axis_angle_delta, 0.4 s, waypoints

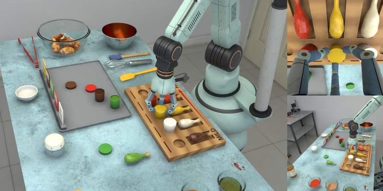R 309 122 59, 0 1 -100, 51 86 0, 39, tips 0 -24 145, 26 14 146, -25 15 146. Base. Camera 822 978 871, -36 -71 -61, -91 41 7

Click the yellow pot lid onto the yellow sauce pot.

position: 0.0 0.0 -0.1; gripper: 5.3; thumb: 0.0 -1.1 0.0; index: 0.7 0.4 0.0; middle: -0.7 0.4 0.0
base: 0.0 0.0 0.0
